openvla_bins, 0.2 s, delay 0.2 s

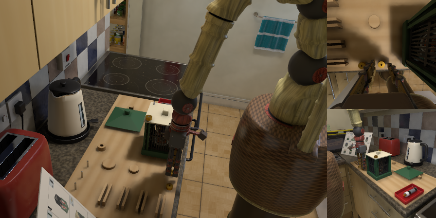R 35 209 1125, -11 84 54, 17 -52 84, 40. Camera 1738, 11 -84 -54

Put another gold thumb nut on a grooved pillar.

128 129 128 128 128 128 77
